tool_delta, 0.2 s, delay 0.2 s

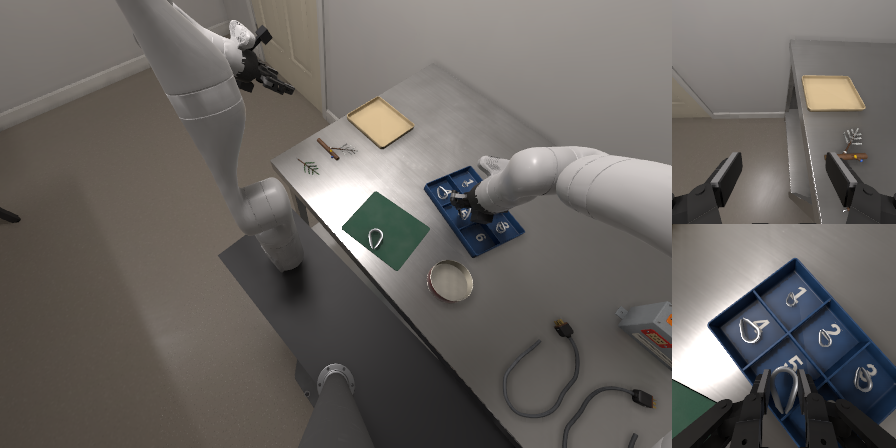R 340 617 348, 9 94 34, 97 0 -25, 29. L -153 517 690, 62 68 40, 58 -6 -81, 85. Camera 685, 0 90 43, 100 0 0

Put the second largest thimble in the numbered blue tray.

R490500526500500500471 L500500500
